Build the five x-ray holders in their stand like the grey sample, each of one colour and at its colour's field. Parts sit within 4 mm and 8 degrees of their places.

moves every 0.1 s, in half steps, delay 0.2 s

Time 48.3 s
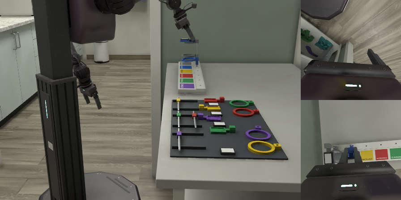C518 R555571718550587496492500400017e515486651 L417662716522596519434500576110e367539746

R501498493
R501498493
hold
hold
R501498496
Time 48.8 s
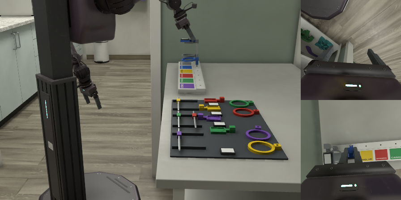C518 R555571717549587496492500400017e516485650 L417662716522596519434500576110e367539746

R508500494500500497500
R515502495
R518502495501500496500
R518502495501500496500
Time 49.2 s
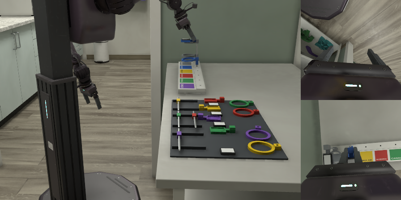C518 R556571717550586496492500400017e516485650 L417662716522596519434500576110e367539746

R513508495500500497500
R504514496
R498522496
R498524496
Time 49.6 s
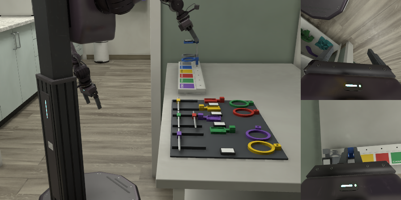C518 R560573716552585496492500400017e516487650 L417662716522596519434500576110e367539746

R500516497
hold
hold
R498502496500500500518
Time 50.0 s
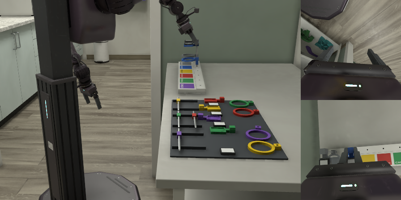C518 R560576717553585496492500400017e517489651 L417662716522596519434500576110e367539746

hold
hold
hold
hold
hold
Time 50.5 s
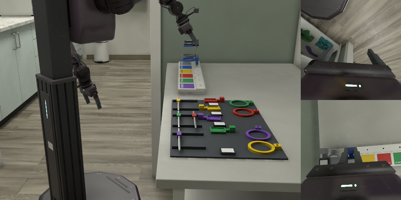C518 R560576716553585496492500400017e516489651 L416662716522596519434500576110e367539746

R498494496
R498476496
R501458493501500501497
R501458479504504504500
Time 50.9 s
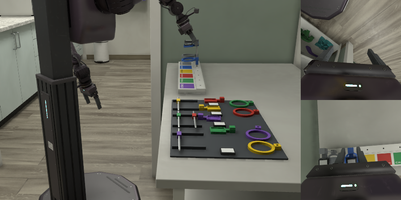C518 R560577716553585496492500400035e517489651 L417662716522596519434500576110e367539746

R501472457506510505500
R503488432510516509500
R506502411515520514500e553476416
R506508396518524516500e558484399
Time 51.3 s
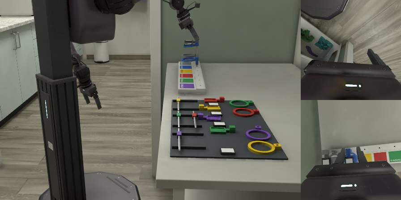C518 R560569712551586496489502401035e520484646 L416662716522596519434500576110e367539746

R504508392518526516500e555496390
R501512395516524515500e545504389
R499518395515522514500e535510388
R499522395513520512500e527516386
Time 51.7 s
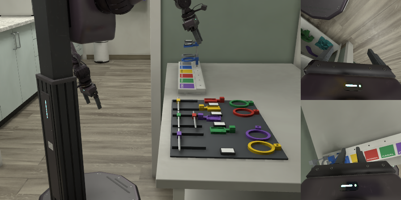C518 R561570691541591500471512405032e532480623 L417662716522596519434500576110e367539746

R500524394512518511500e518522386
R500528394512518511500e508528385
R499530395512516511500
R494534397510516509500
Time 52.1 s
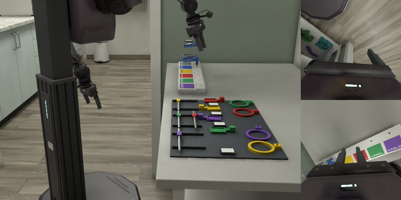C518 R561575669532595504456519412032e538483597 L417662716522596519434500576110e367539746

R495534400510514509500e481560385
R495534400510514509500e470570388
R495534400509514508500e456576389
R492534397509514508500
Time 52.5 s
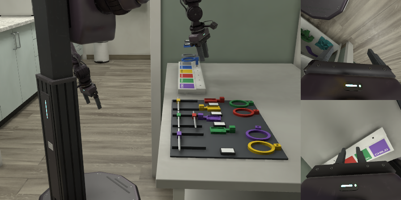C518 R560583646526596509444523420032e536493570 L417662716522596519434500576110e367539746

R489534397509514508500
R483530400510516509500
R479526399512518511500e405548420
R477522398512518511500e398540433
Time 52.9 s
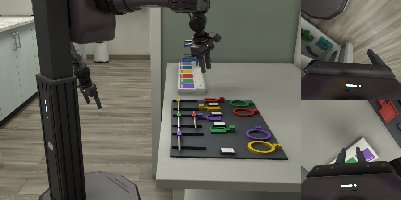C518 R559590624521597514434524428032e523510546 L417662716522596519434500576110e367539746

R475518398512518511500e394528443
R471514402513520512500e398514455
R469514401513520512500e399506464
R466512401513520512500e405490473
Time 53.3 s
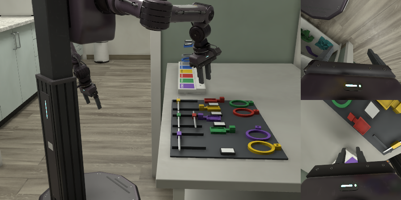C518 R554595602515597521423524440032e499519530 L417662716522596519434500576110e367539746

R465508402515522514500e414482481
R464506404515522514500e424472487
R462506402515522514500e436474493
R459504403515522514500e439480498
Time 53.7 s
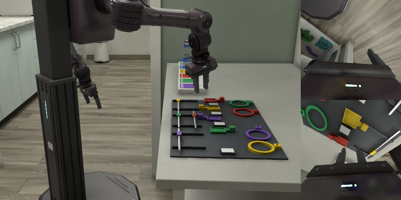C518 R547598580509595529413522456032e478518523 L417662716522596519434500576110e367539746

R458502404516522512500e450466501
R458500404516522512500
R458498404515522514500
R457498408516522515500e490474502
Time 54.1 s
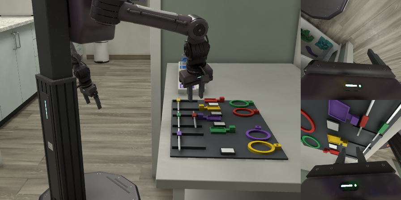C518 R539599558506592539405517474032e465511522 L417662716522596519434500576110e367539746

R457496408516522515500e504464501
R457494411515522514500
R460494417515522514500
R468496435512518511500
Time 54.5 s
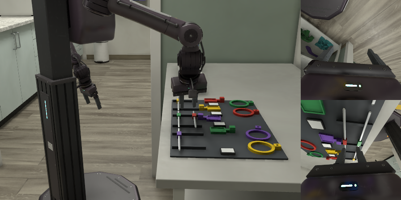C518 R529599537504587550401508493032e462505523 L417662716522596519434500576110e367539746

R478498456507512507500
R486498479
R494498495e509492502
hold
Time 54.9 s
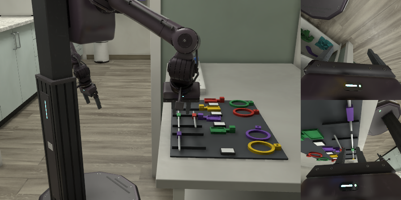C518 R522598522504582557400501507032e466502523 L417662716522596519434500576110e367539746

hold
R499498501500500500500
hold
B497497500
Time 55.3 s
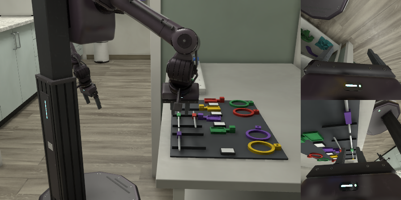C518 R522598522504582557400500507032e467501523 L417662716522596519434500576110e367539746

B487489501
B476478502
B469472502
B469472502
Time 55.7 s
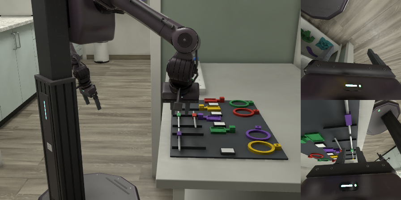C518 R522597519504582557400500507032e467501520 L416663713522596519434501575110e366539744

B477479501
B490490501
hold
hold
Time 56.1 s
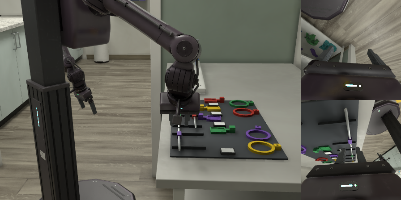C518 R520599500504581558400500506032e465501504 L413661694522595520434499575110e364539726

hold
hold
hold
hold
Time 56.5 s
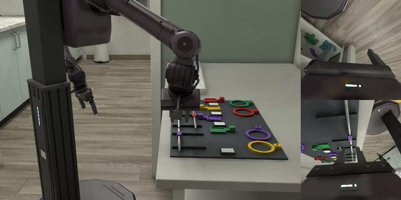C518 R520597504504582557400500506032e465501504 L414663697522596519434500575110e364539726

hold
hold
hold
R497516503
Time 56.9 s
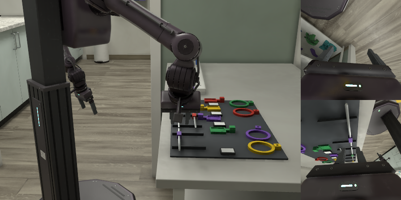C518 R520598502504582557400500506032e466501503 L414662696522596520434500575110e364539726

R499534504
R499542504
R499544504
R499538504
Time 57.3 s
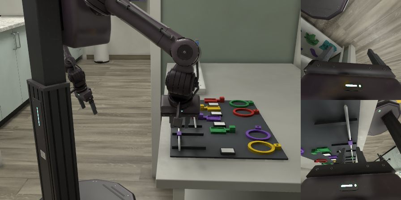C518 R520603503504582557400500506032e466503503 L414662696522596520434500575110e364539726

R499526501
R497514500
hold
hold
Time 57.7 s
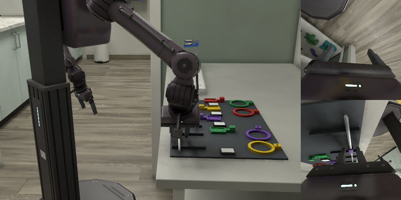C518 R520610504504582557400500506032e469508503 L414662696522596520434500575110e364539726

R499498501500500500468
hold
hold
hold
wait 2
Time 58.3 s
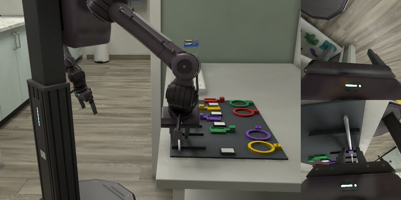C518 R520611504503582557400500506031e469508503 L414662696522596520434500575110e364539726

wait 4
R497498503
R496498504
hold
hold
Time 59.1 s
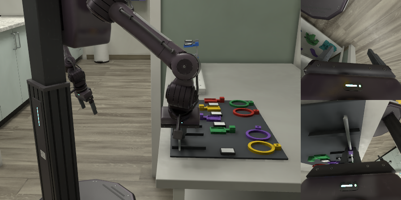C518 R520611504503582557400500506013e469508503 L414662696522596520434500575110e364539726

R500478503
R502458507499498499500
R506456517494490497500
R511464529490480496500
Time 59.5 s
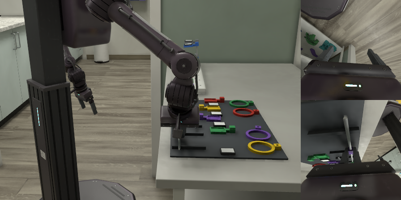C518 R520609504504582557400500506013e468507503 L414662696522596520434500575110e364539726

R516472539488474495500
R522476544487470493500
R525478547486468492500e509484502
R523478549484468494500e510492501
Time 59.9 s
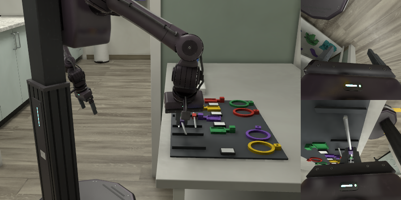C518 R523601510499586552400503493013e466501503 L414662696522596520434500575110e364539726

R522478547484468494500e514488502
R523478546486468492500
R523478549486468492500
R523478549486468492500
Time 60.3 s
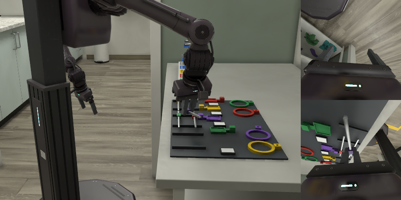C518 R528596520492591540405506468013e469498504 L414662696522596520434500575110e364539726

R522480550487468491500
R522482553488468489500
R523484554487468488500
R522484553487468488500
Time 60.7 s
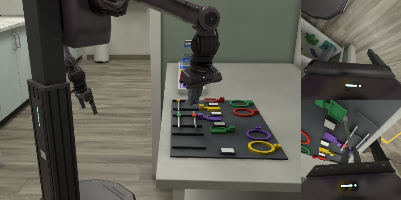C518 R534592531490596527417506445013e474495505 L414662696522596519434500575110e364539726

R519484556490468488500e533486509
R519486559491466486500
R518488560492466485500
R519488561492468485500
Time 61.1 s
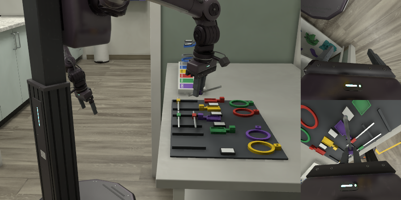C518 R539589543493598516433507426013e480493506 L414662696522596520434500575110e364539726

R519488561494468483500
R518490563494468483500
R517492564495468485500
R517492564496468483500
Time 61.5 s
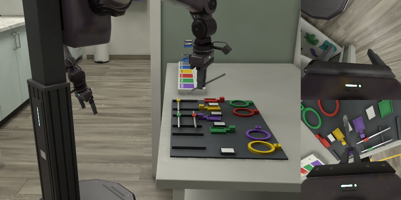C518 R544587557502600509455509411013e488494508 L414662696522596519434500575110e364539726

R517492564498468482500
R515492566498468482500
R514494565498468482500
R514496565499468483500
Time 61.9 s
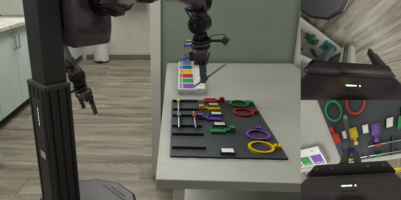C518 R548585571512599507480510403013e496497510 L414662696522596519434500575110e364539726

R514496562502468483500
R511498559502468483500
R509498558503468481500
R509500555505468483500
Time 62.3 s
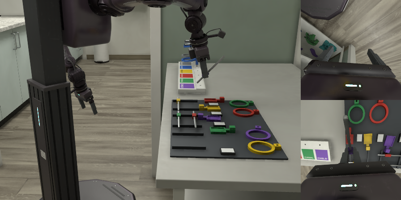C518 R552584585523597511506510401013e504500514 L414662696522596519434500575110e364539726

R508500551506468484500
R506502549508468483500
R505502548508468483500
R503502547509468484500e504512501
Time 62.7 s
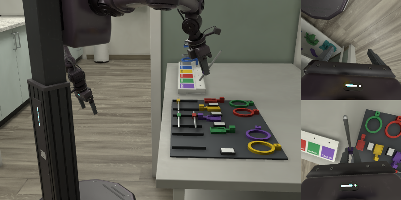C518 R555585598531593521531510406013e508502516 L414662696522596519434500575110e364539726

R503504544511468485500e500508500
R503504541511466485500
R499506537511466485500
R499504537511468485500
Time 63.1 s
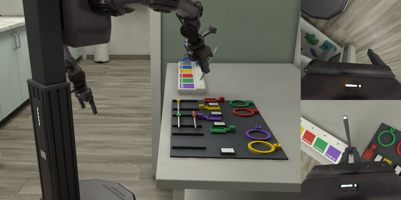C518 R556586608536587535555511417013e508504516 L414662696522596519434500575110e364539726

R499506534512468487500
R497506533512468487500
R497508530512468487500
R495508528514468488500
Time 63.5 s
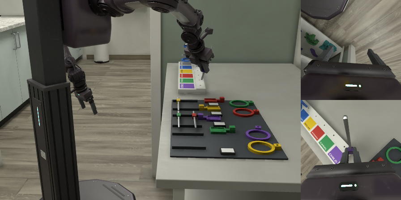C518 R556587617533580550575510434013e508503516 L414662696522596519434500575110e364539726

R494508527514468488500
R493508526514468488500
R491508524514468488500
R492510523512468490500
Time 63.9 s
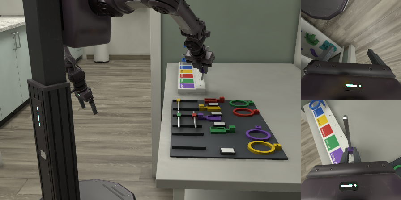C518 R556589623526571565589508456013e510504517 L414662696522596519434500575110e364539726

R492510520512470490500
R491508519514472491500
R493506513510476493500
R493504507507484495500
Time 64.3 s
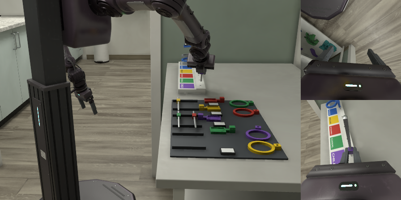C518 R554592629515562577598503479013e513507519 L414662696522596519434500575110e364539726

R494502503504492498500
R496500502
hold
hold
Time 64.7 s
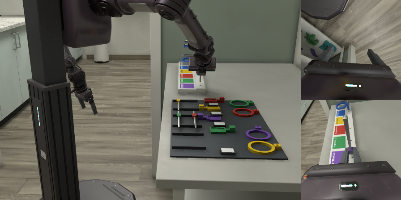C518 R553593631506557582600500492013e515509521 L414662696522596519434500575110e364539726

R500506497
R503512494501500499500
R501514496
R499514499
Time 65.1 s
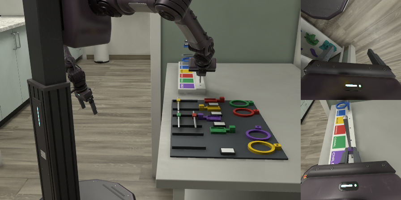C518 R553594631506557582600500492013e515509521 L414662696522596519434500575110e364539726

R497518500
R499522499
R499530499
R499526501
